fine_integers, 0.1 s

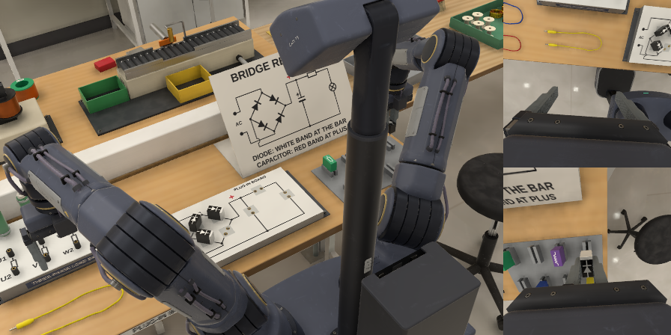R 466 -509 80, 0 0 -100, 0 -100 0, 19. L 287 391 290, 0 0 -100, 0 -100 0, 110. Base. Camera -459 377 1015, 68 -33 -65, -49 -87 -8
46552,-50884,7966,31407,-71,-22,1890,28714,39130,29012,-31407,0,32,11000,0,0,0

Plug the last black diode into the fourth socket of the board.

46445,-49520,9772,31403,-756,-37,0,28699,39142,29009,-31413,0,15,11000,9,8,0
